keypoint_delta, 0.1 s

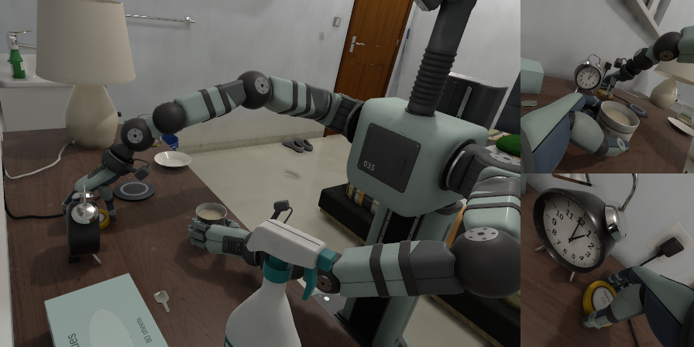R -293 458 618, 5 99 -9, -92 1 -39, 65, tips 13 4 107, 18 80 106, 3 82 106, -11 79 102. L -44 428 605, -37 28 88, 93 8 36, 55, tips 13 -6 105, 17 -74 105, 3 -73 105, -10 -72 102. Camera 1281, 6 44 89, 99 -14 0

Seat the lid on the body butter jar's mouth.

R503489503487500495514500507t500518499i499488501m500497501r501497500 L501499500485499495513502505t504454485i499530495m500516497r500505500
